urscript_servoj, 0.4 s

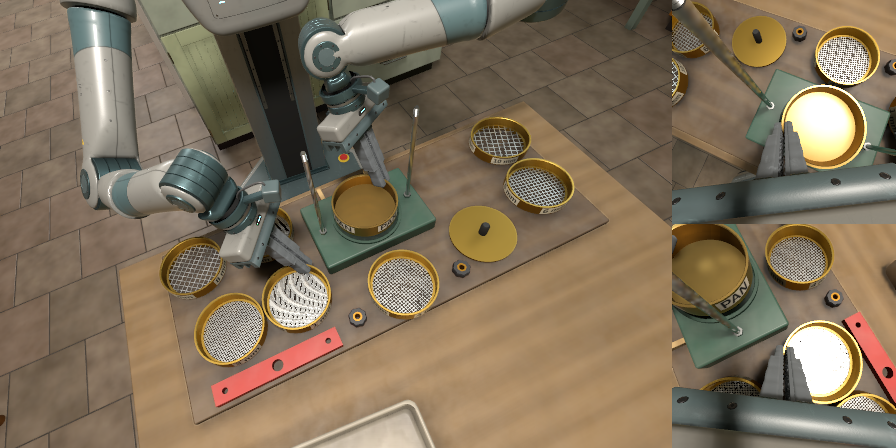R joints 41 23 -37 105 -128 96 -10, 630 -87 45, 21 37 -91, 87 -50 0, 4. L joints 83 25 -95 122 -116 102 133, 536 108 95, 30 22 -93, 59 -81 0, 4. Torso joints 678. Base. Camera 944 -65 644, -53 9 -84, 33 94 -10
servoj([0.7124, 0.3989, -0.6421, 1.8368, -2.2286, 1.6835, -0.1800]) # right
rq_move(247) # right
servoj([1.4452, 0.4291, -1.6539, 2.1325, -2.0180, 1.7847, 2.3202]) # left
rq_move(247) # left
set_torso([0.678])
set_base([0.000, 0.000, 0.0000])

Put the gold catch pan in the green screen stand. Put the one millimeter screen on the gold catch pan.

servoj([0.7126, 0.3990, -0.6435, 1.8381, -2.2312, 1.6840, -0.1795]) # right
rq_move(255) # right
servoj([1.4367, 0.4329, -1.6590, 2.1344, -2.0320, 1.7793, 2.3211]) # left
rq_move(255) # left
set_base([0.000, 0.000, 0.0001])
